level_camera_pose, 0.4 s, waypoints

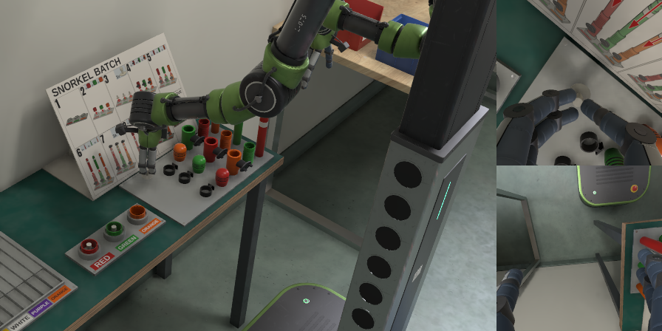R 296 1013 1737, 0 100 -1, -60 0 -80, 126, tips 0 -75 146, 12 74 147, -12 74 147. L -135 1167 1448, -1 100 0, 6 0 100, 3, tips 0 10 145, 12 -12 146, -12 -7 145. Base. Camera 1984, 6 62 79, 99 -10 0
R574753684500600499440500420126t500500500i500500500m500500500 L466792612499600500506500600003t500500500i500500500m500500500 B500500500

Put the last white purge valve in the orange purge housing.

L465786585499600497528503596000t500497499i500505498
